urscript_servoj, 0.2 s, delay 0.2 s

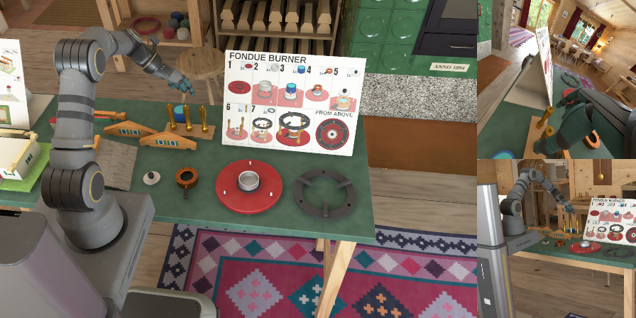R joints -2 41 3 79 134 -72 -36, 559 -84 166, 27 -15 -95, -41 -91 3, 46, tips 13 -1 104, 13 79 105, 5 36 62. Torso joints 570. Base. Camera -402 -422 936, 66 12 -74, 14 -99 -3
servoj([-0.0338, 0.7223, 0.0483, 1.3860, 2.3453, -1.2609, -0.6246])
rq_move(111)
set_thumb([0.013, -0.001, 0.104])
set_index([0.013, 0.079, 0.105])
set_middle([0.005, 0.036, 0.062])
set_torso([0.570])
set_base([0.000, 0.000, 0.0000])

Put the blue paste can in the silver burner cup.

servoj([-0.0602, 1.0109, 0.1012, 1.1032, 2.3191, -1.2360, -0.7253])
set_thumb([0.013, 0.000, 0.104])
